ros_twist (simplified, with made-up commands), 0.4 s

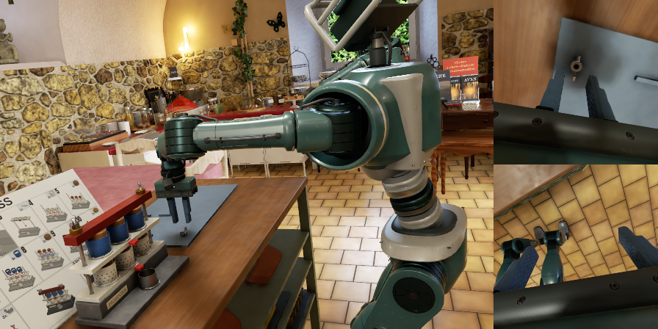R 349 -330 982, 0 0 -100, 0 -100 0, 110. L 563 194 922, 1 -1 -100, 94 34 0, 30. Base. Camera -255 984 1341, 56 -79 -25, -83 -55 -13

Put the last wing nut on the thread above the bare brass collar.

right_twist: {linear: {x: 0.000, y: 0.000, z: 0.000}, angular: {x: 0.00, y: 0.00, z: 0.00}}
right_gripper: {position: 0.110}
left_twist: {linear: {x: -0.002, y: 0.005, z: -0.080}, angular: {x: 0.00, y: 0.00, z: 0.00}}
left_gripper: {position: 0.030}
cmd_vel: {linear: {x: 0.000, y: 0.000}, angular: {z: 0.000}}
